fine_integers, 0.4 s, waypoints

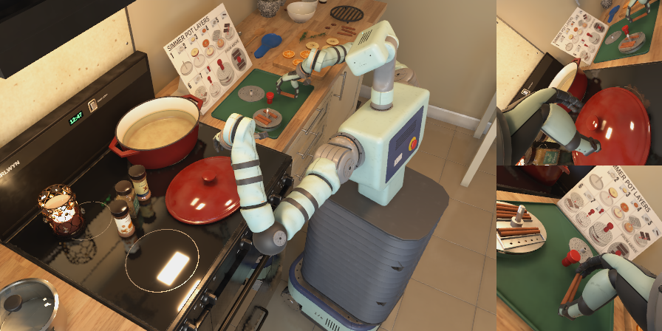R 490 -117 961, 0 0 -100, 97 24 0, 58, tips 12 3 104, 20 73 105, 5 74 105. L 324 418 1106, 0 0 -100, -96 28 0, 62, tips 13 -2 104, 20 -77 106, 5 -76 105. Base. Camera -320 1067 1996, 46 -53 -71, -75 -66 1
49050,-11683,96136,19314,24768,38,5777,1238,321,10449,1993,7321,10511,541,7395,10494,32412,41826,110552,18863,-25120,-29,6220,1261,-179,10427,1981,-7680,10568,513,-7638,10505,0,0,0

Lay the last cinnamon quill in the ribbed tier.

47936,-4489,99695,21358,23041,14,4239,1277,1449,10454,1924,6520,10511,542,6800,10495,32413,41866,110533,18863,-25121,-22,6224,1315,-86,10481,1983,-7726,10565,518,-7656,10507,-14,-13,-2
